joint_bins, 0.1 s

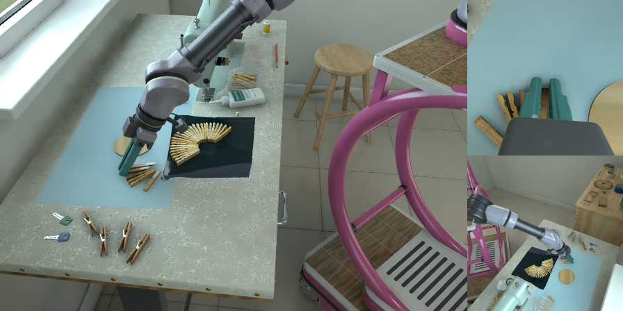R joints -59 86 20 43 -41 27 8, 580 722 17, 19 48 -86, 93 -37 0, 8. Camera -143 963 687, 59 -47 -66, -62 -78 0

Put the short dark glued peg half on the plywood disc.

128 126 128 130 128 128 128 0
